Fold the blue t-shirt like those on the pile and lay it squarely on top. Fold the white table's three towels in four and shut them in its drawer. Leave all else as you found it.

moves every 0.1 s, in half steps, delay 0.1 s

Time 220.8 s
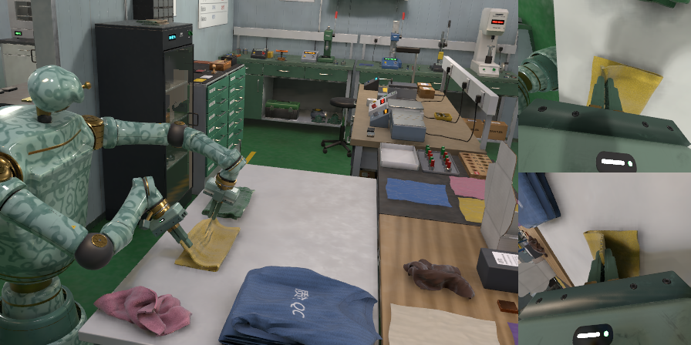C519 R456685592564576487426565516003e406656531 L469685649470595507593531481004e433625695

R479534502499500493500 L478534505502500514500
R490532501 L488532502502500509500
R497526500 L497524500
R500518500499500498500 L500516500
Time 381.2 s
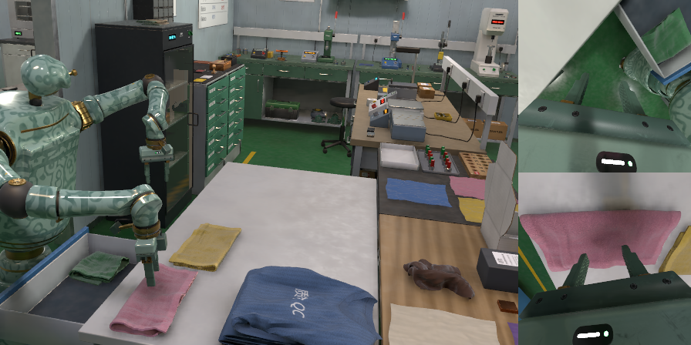C519 R440681542508600503499497600060e364622531 L419665681502600500408502461055e400592749

R516514497495528510500 L535482554502478499500
R514512498496526508500 L533482551502480499500
R510508499498516504500 L519488531500488500500
L505496512
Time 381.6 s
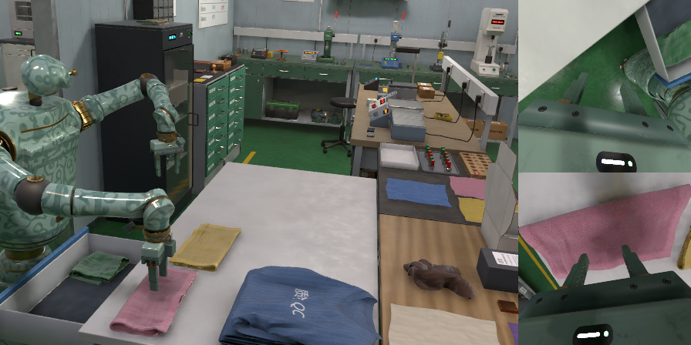C519 R443684542501600500518500598060e371623538 L426661692502600500415502447060e395593756

R499500498500500500500
hold
hold
R497510500500498500500
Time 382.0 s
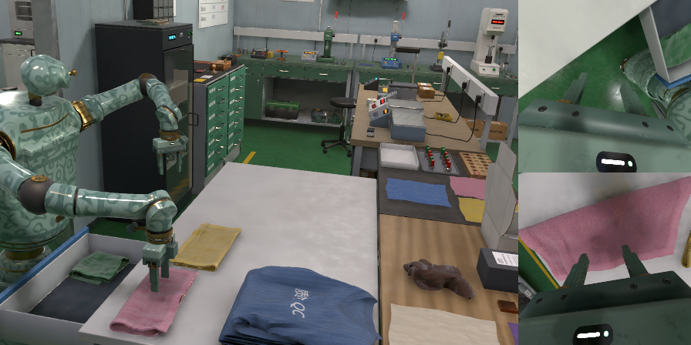C519 R444685542500600500520500598060e372623539 L427661693502600500416502446060e394593757

R497522497
R497528497500496500500
R499526498500496500500e503506503
R497526497500496500500
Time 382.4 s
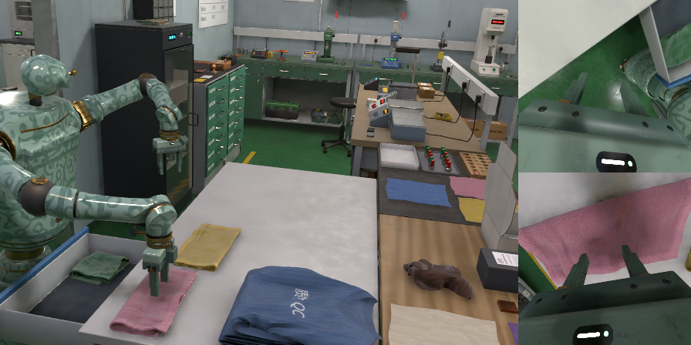C519 R444689541500600500519500598060e372625539 L427661693502600500416502446060e394593757

R497524497
R499516498500498500500
hold
hold
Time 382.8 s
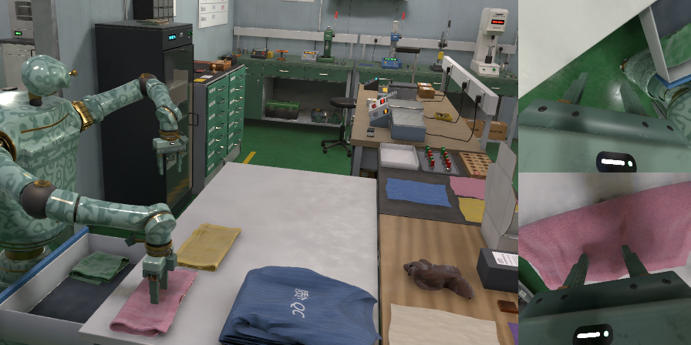C519 R443694541500600500517500599060e372627540 L427661693502600500416502446060e394593757

hold
R497502500
R499506498
R500508500
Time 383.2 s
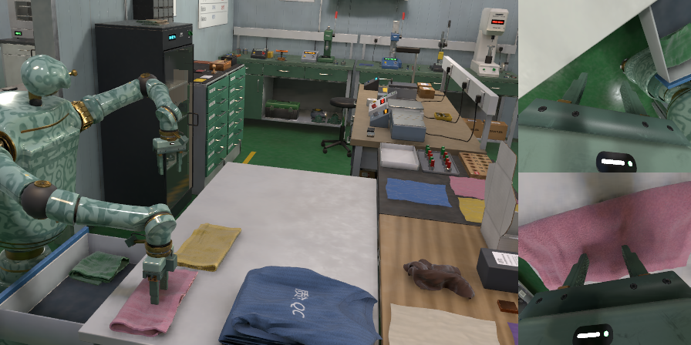C519 R443694541500600500517500599060e372627540 L427661693502600500416502446060e394593757

R500508500
R498504501
hold
hold
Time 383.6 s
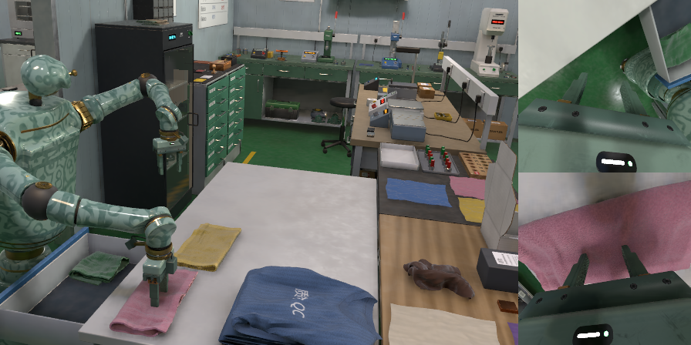C519 R443696541499600500517500599060e373628540 L427661693502600500416502446060e394593757

hold
R500502500
R500504500
R498504501
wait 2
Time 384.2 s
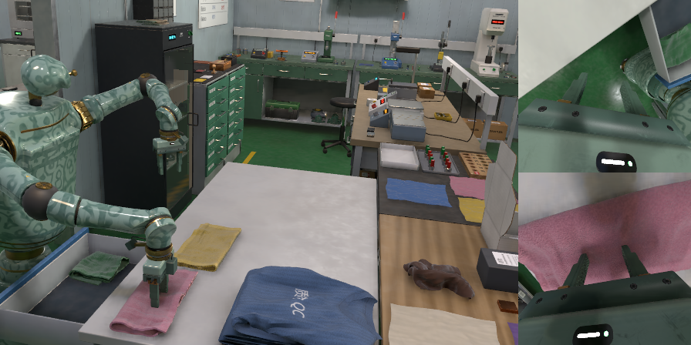C519 R443696541500600500517500599060e373628540 L427661693502600500416502446060e394593757

hold
R500502500
R500506500
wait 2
R499506498
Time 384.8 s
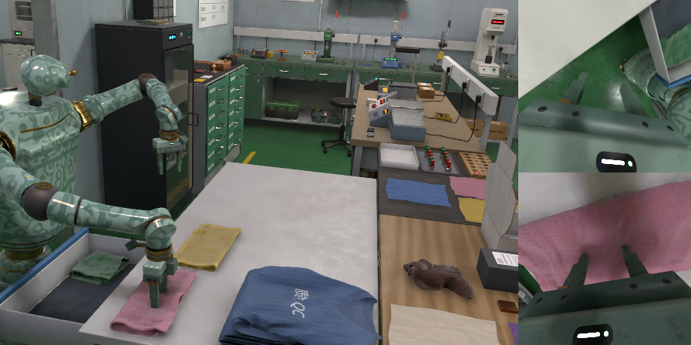C519 R443697541500600500517500599060e373628541 L427661693502600500416502446060e394593757

R497508500
R497508500
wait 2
R500508500500500500494
hold
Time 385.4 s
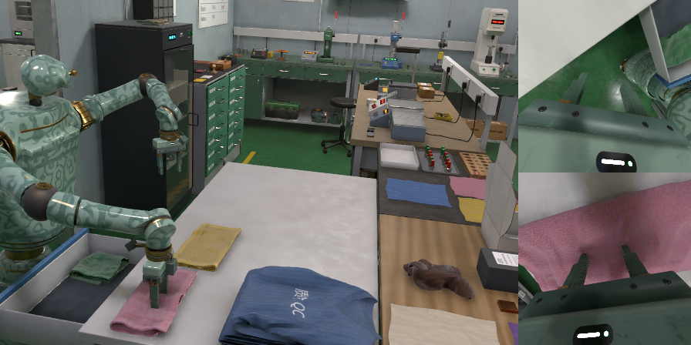C519 R443697541500600500517500599060e373628541 L427661693502600500416502446060e394593757

hold
hold
R497508500500500500495
hold
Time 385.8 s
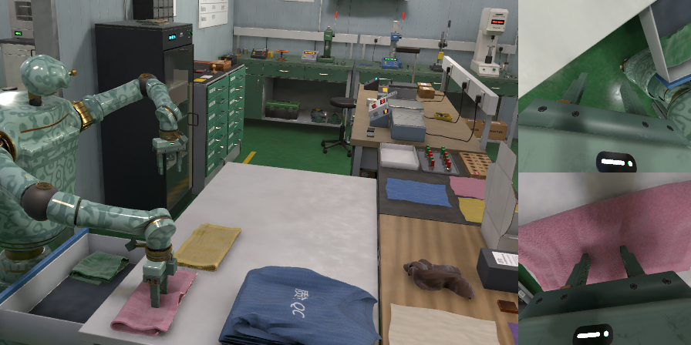C519 R444697541500600500517500599049e373629541 L427661693502600500416502446060e394593757

hold
hold
R497508500501500502494
hold
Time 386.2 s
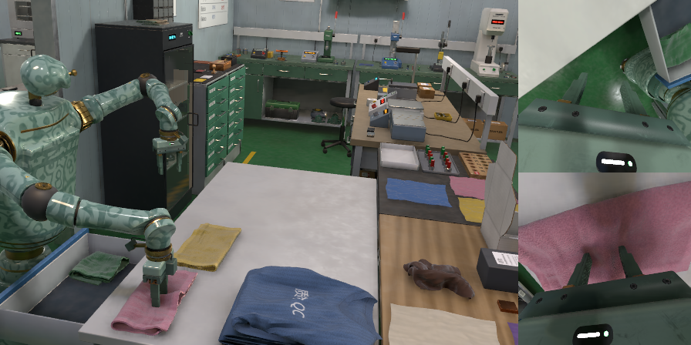C519 R444697541500600500517500599044e372628540 L427661693502600500416502446060e394593757

hold
hold
R497506500498500501496
hold
hold
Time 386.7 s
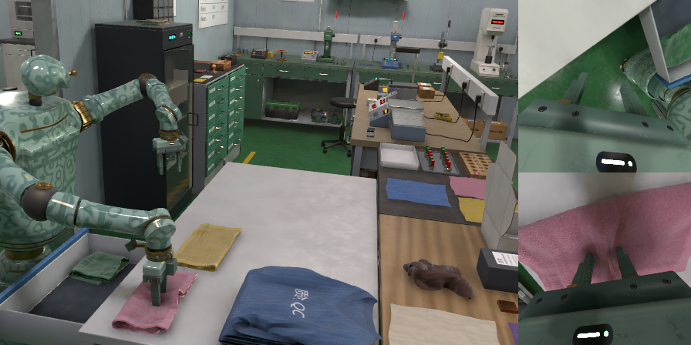C519 R443697541500600500517500599040e373628540 L427661693502600500416502446060e394593757

hold
R497508500500500500494
hold
hold
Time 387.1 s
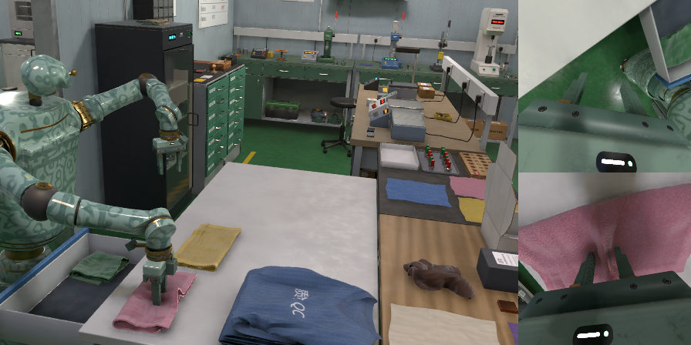C519 R443697541500600500517500599034e372628540 L427661693502600500416502446060e394593757

R499506498501500502500
R499506498501500502495
hold
hold
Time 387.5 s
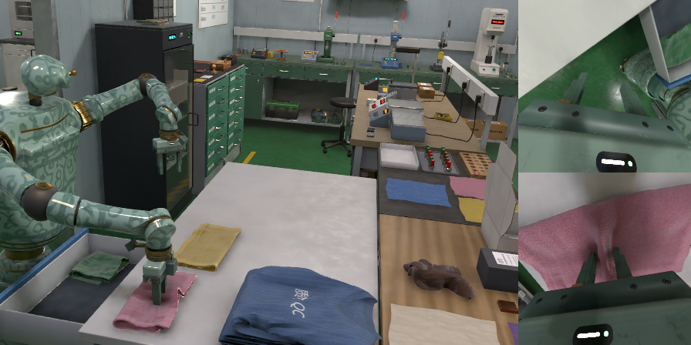C519 R444697541500600500517500599030e373628541 L427661693502600500416502446060e394593757

hold
R497506500500500500494
hold
hold
hold
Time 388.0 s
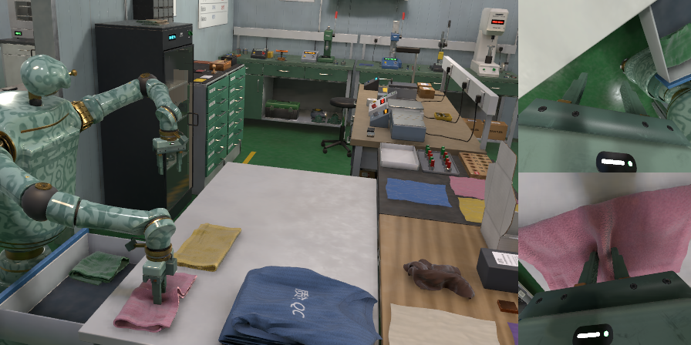C519 R444697541500600500517500599024e372628540 L427661693502600500416502446060e394593757

R498506501500500500495
hold
hold
hold
R497506500500500503495
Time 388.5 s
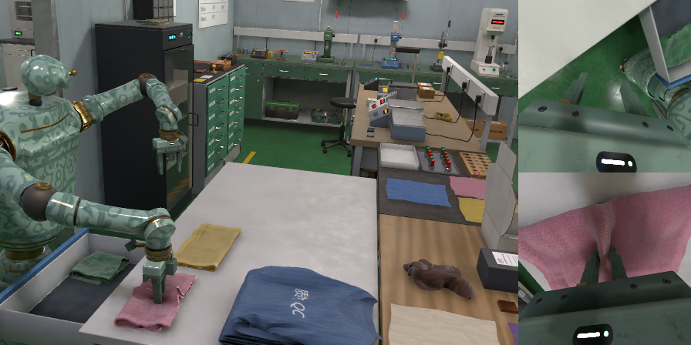C519 R444697541501600500517500599020e372628540 L427661693502600500416502446060e394593757

hold
hold
hold
R497506500500500500492
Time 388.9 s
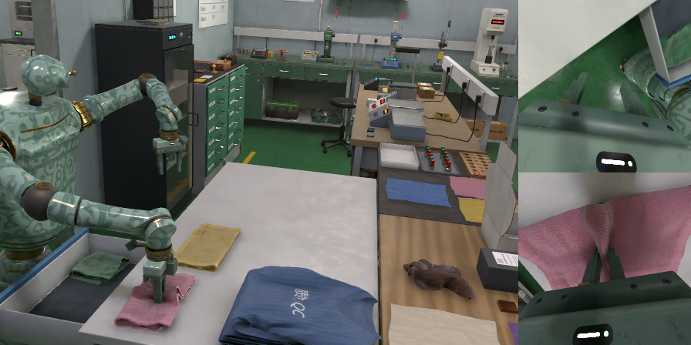C519 R443697541500600500517500599016e373628541 L427661693502600500416502446060e394593757

R497506500500500500492
R499508498500500500495
R499508498500500500495
R498508501501500502495
R498508501501500502495
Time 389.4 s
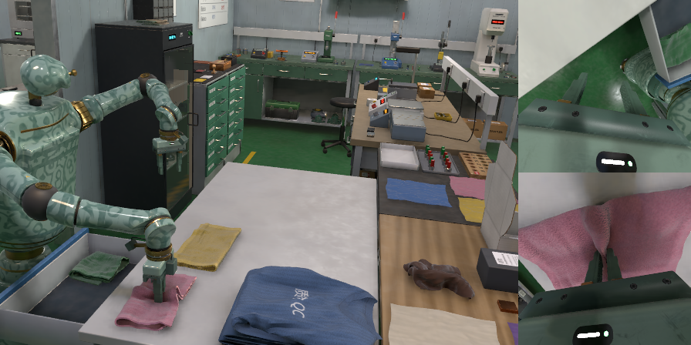C519 R443697541500600499517501599010e373628540 L427661693502600500416502446060e394593757

R498508501500500500495
hold
hold
hold
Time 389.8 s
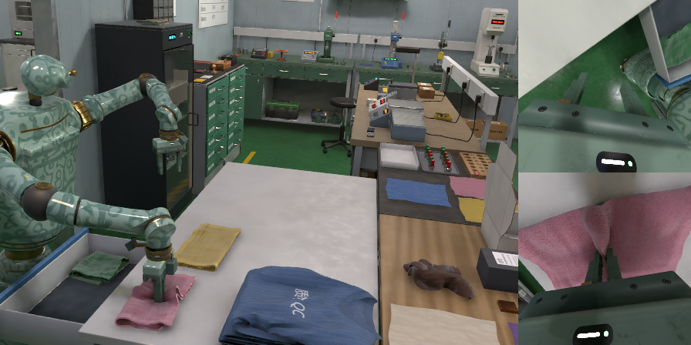C519 R443697541500600499517501599009e372628540 L427661693502600500416502446060e394593757

hold
R497496500
R497482500
R500464500
R500446500
R500430500
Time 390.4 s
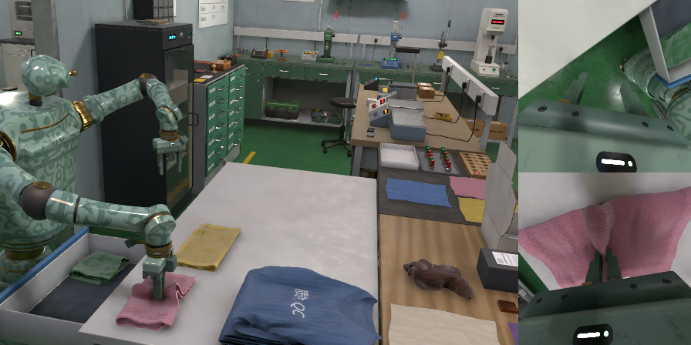C519 R443693541500600499517500599009e372627539 L427661693502600500416502446060e394593757

R497422500
R491422502
R483424501501502502500
R473426502
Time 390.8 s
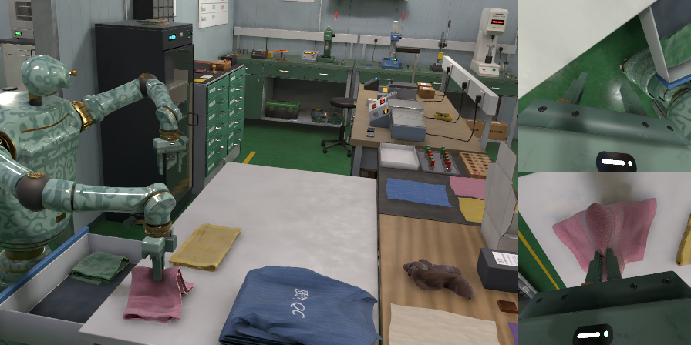C519 R443678541500600499517501599009e371619537 L427661693502600500416502446060e394593757

R467426504501504502500
R463428505500504500500e470454473
R460432505500504500500
R447450505498504501500
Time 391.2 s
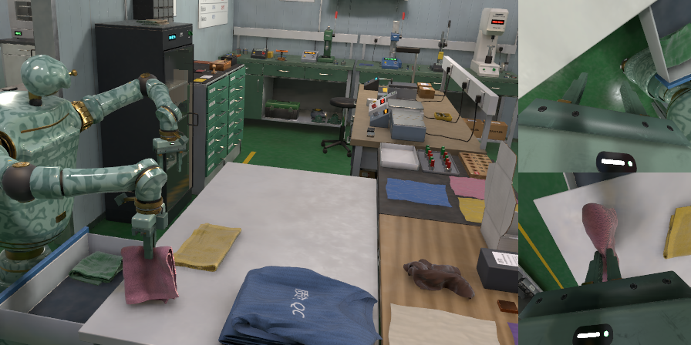C519 R437663542500600500519500598009e365611532 L427661693502600500416502446060e394593757

R434472506495502504500
R424488506493500504500
R421494506491500502500
R420496507490502503500
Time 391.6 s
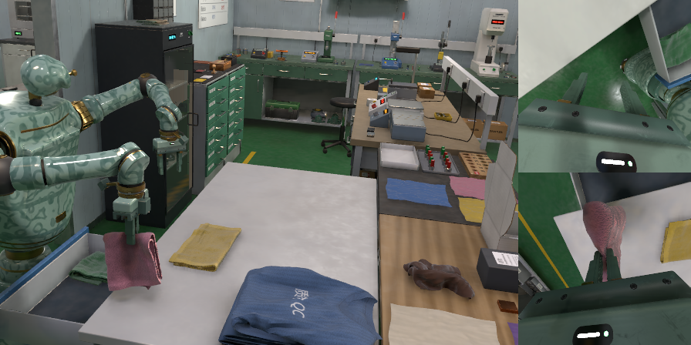C519 R424656543500600496520504598009e356606525 L427661693502600500416502446060e394593757

R419496506490502503500
R419496506491500505500
R420500507491500505500
R426516508490500503500
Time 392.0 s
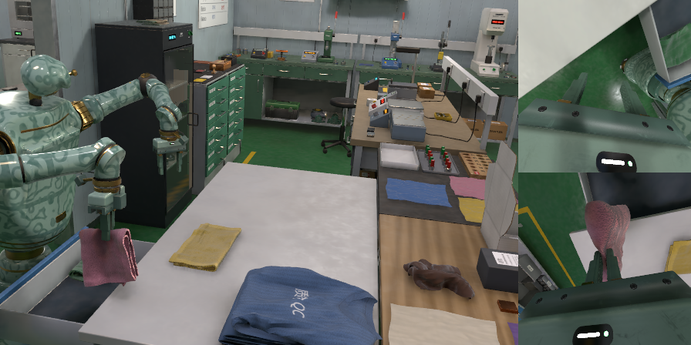C519 R408655545499599489520511597009e344604519 L427661693502600500416502446060e394593757

R432534510490502503500
R440548509490502503500
R450554508490500503500
R470564505491500502500
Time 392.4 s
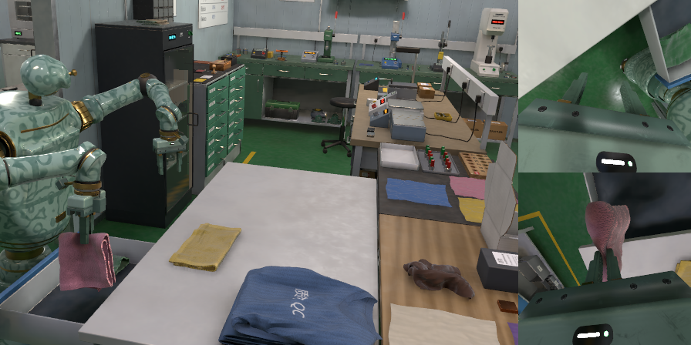C519 R394661547497598483520518596009e336606516 L427661693502600500416502446060e394593757

R490574501494500502500
R499580498496500501500
R499578498
R499576498497500500500
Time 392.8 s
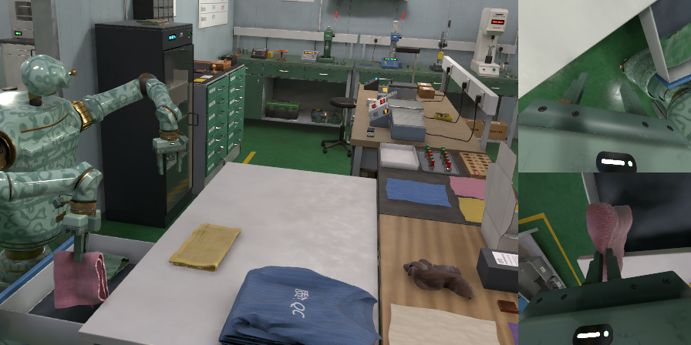C519 R390676547495597478520522595009e337612515 L427661693502600500416502446060e394593757

R499576498496500501500
R499570498
R499560498496500498500
R500544500
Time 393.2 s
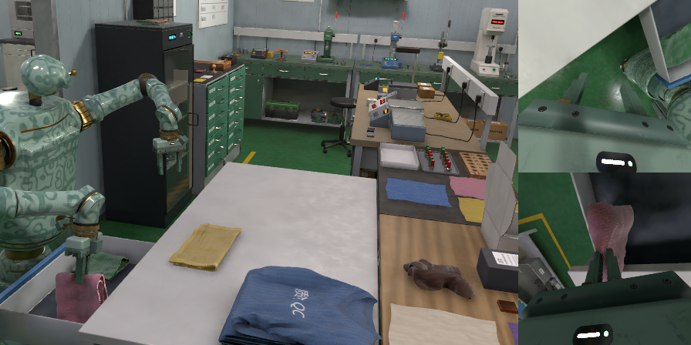C519 R390692547494597476520525595009e340619516 L427661693502600500416502446060e394593757

R498530501
R500516500
hold
R499498498498500501500
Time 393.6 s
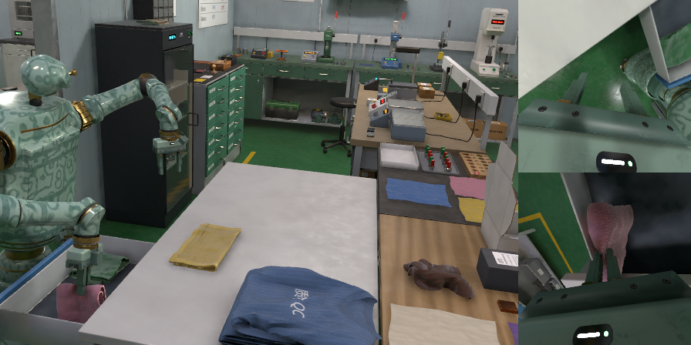C519 R390699547495597475520525595009e341622517 L427661693502600500416502446060e394593757

hold
hold
hold
hold
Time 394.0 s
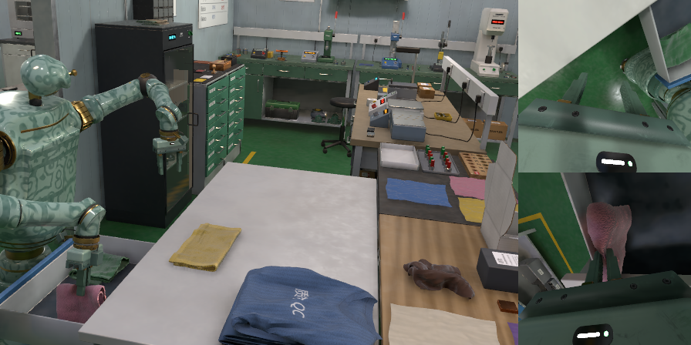C519 R390699547494597475520526595009e341622517 L427661693502600500416502446060e394593757

hold
hold
hold
hold
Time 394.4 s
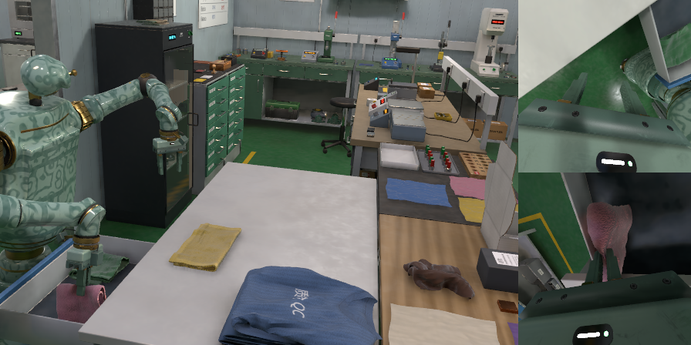C519 R390699547494597475520526595009e341622517 L427661693502600500416502446060e394593757

hold
hold
hold
hold
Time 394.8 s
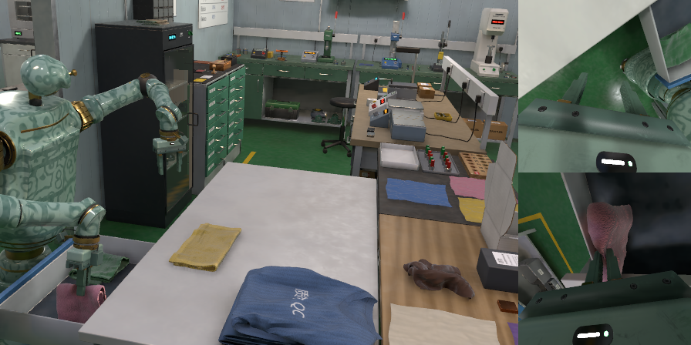C519 R390699547494597475520526595009e341622517 L427661693502600500416502446060e394593757

hold
hold
R500506503497500500500
R500514503494500500500
R501522504493500501500
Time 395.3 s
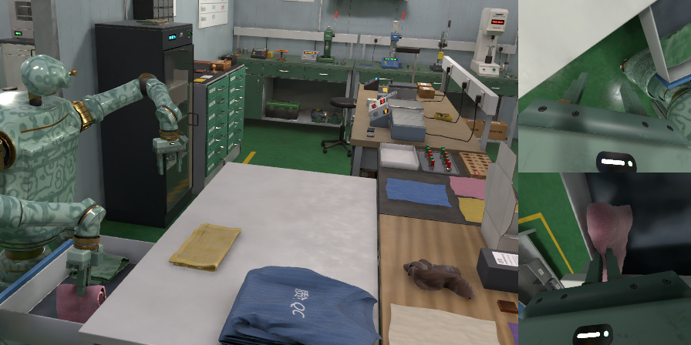C519 R390700547494596474520526594009e341622517 L427661693502600500416502446060e394593757

R501528507491500502500
R501532517488500502500
R503530529486500502500
R507524536486500502500
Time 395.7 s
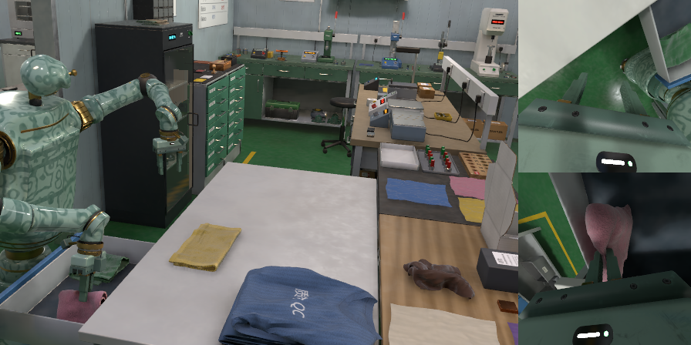C519 R390706550493594468519533592009e346625519 L427661693502600500416502446060e394593757

R507518539484500503500
R508514543487500503500
R508512543487500503500
R509510545488500502500
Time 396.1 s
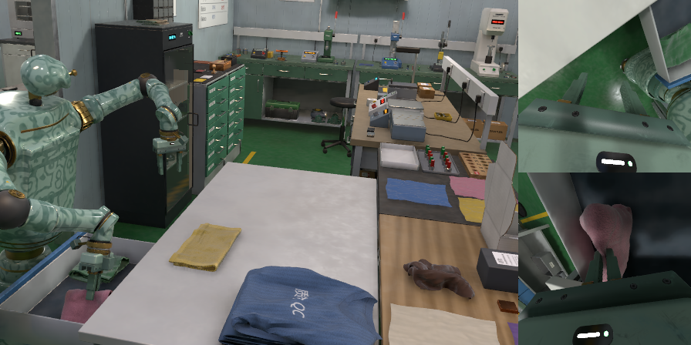C519 R392710558491591459518542589009e358628527 L427661693502600500416502446060e394593757

R510506543488500502500
R509506545488500502500
R510506546487500503500
R510510543487500503500
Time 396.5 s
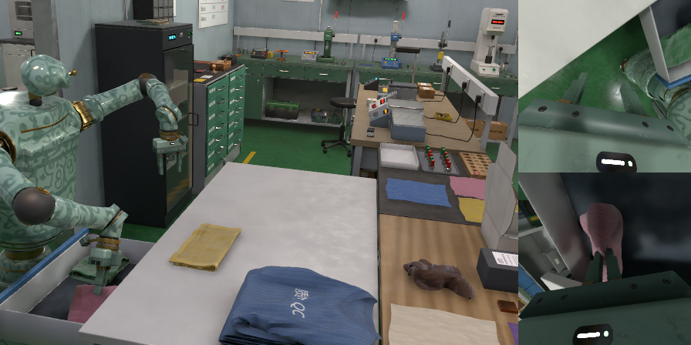C519 R395712567490587451518550585009e369630537 L427661693502600500416502446060e394593757

R512514542488500502500
R512518539488500502500
R514520538488500502500
R514520538488500502500
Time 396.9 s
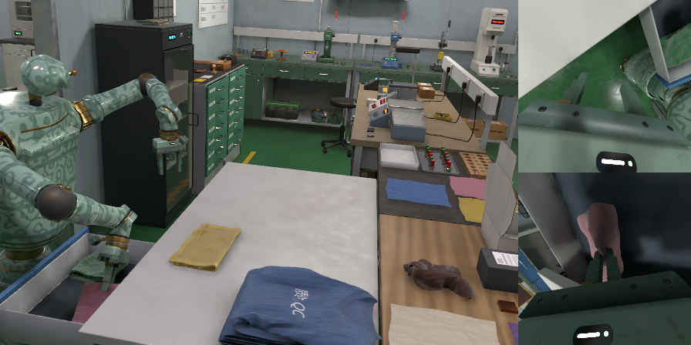C519 R398715576488582444517557580009e378632549 L427661693502600500416502446060e394593757

R511522538490500501500
R508524538491500502500
R508526538494500502500
R507526539493498501500
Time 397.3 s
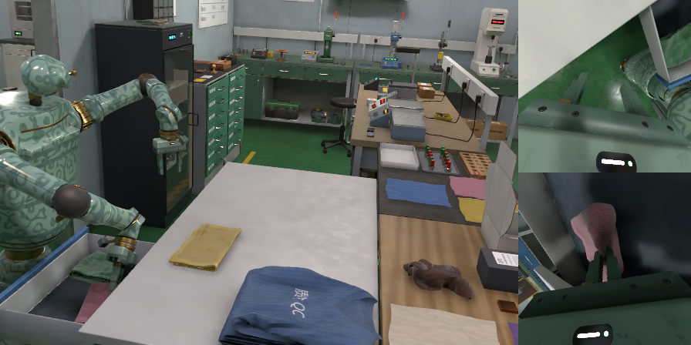C519 R400720583486578439516563576009e383636561 L427661693502600500416502446060e394593757

R505526537494498500500
R505526537494500500500
R507524539496500501500
R507522536496500501500
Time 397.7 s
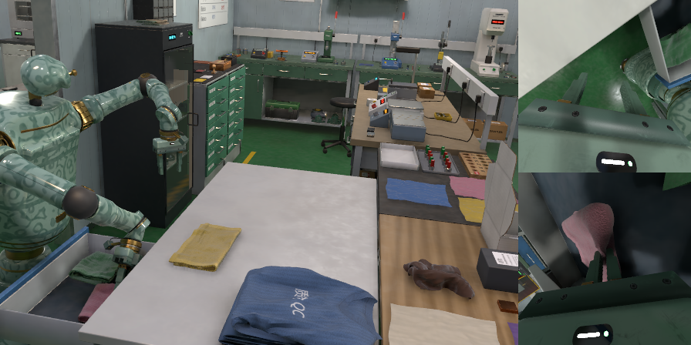C519 R402726591486575436515566574009e385642572 L427661693502600500416502446060e394593757

R504518533
R504512523
R501508517
hold
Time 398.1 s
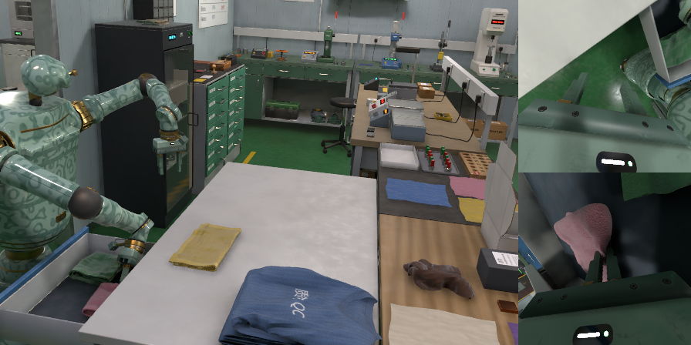C519 R403729597486575435515567573009e385646581 L427661693502600500416502446060e394593757

hold
R500500500
hold
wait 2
R499498498500500500510
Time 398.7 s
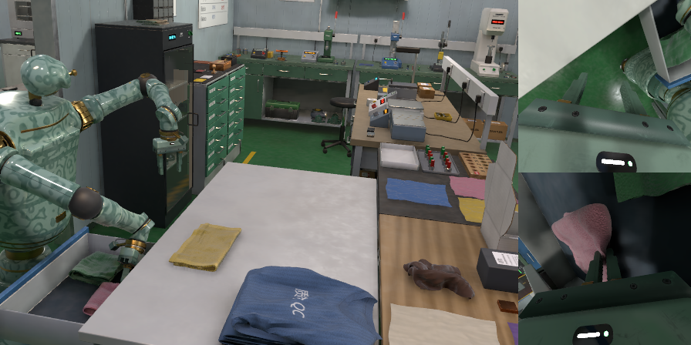C519 R404730598486575435515567573009e385647582 L427661693502600500416502446060e394593757

R500496500498500501519
R500494503
R501490507
R502488512
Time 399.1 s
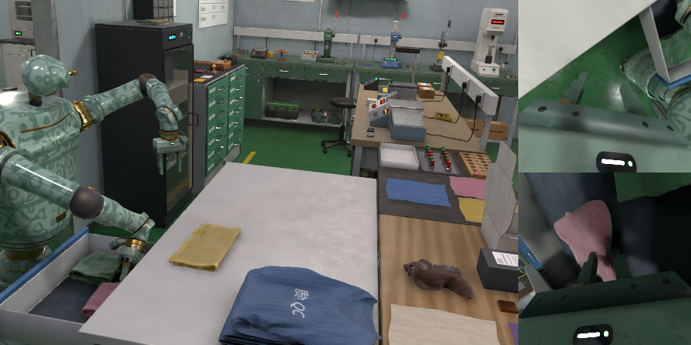C519 R403729598485574435515567573028e385646582 L427661693502600500416502446060e394593757

R503484516
R504480523
R505474527
R502464527
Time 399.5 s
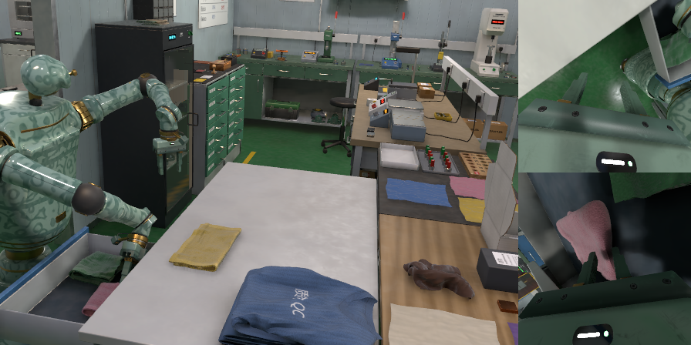C519 R404726602485574435515567573028e386644585 L427661693502600500416502446060e394593757

R498458523502500499503
R495464512504500499500
R494472502507500499504
R493470498513500497500
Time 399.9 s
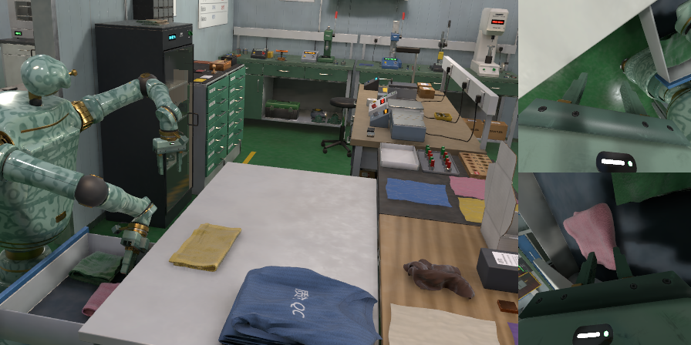C519 R404718606486576436515565574034e388639586 L427661693502600500416502446060e394593757

R490462498517500496504
R489452496522500495500e500466435
R489448496525500495500e493468430
R490454495523494499500
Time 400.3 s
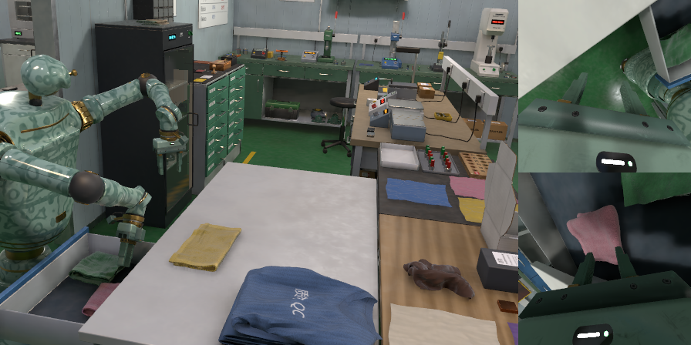C519 R402710606489584447517554582038e388632576 L427661693502600500416502446060e394593757

R493464495520488502503
R496474493515482503500
R498480491513478502500
R498482491511478504500
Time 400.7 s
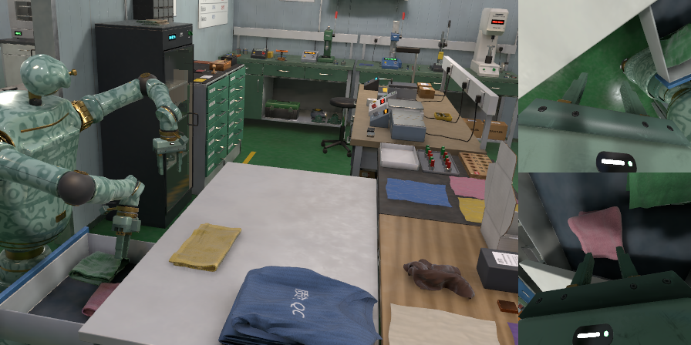C519 R401703605494591458508542590041e386628564 L427661693502600500416502446060e394593757

R498484491511478504500
R498484491511476504500
R498484491512476505503
R498482491512476505500
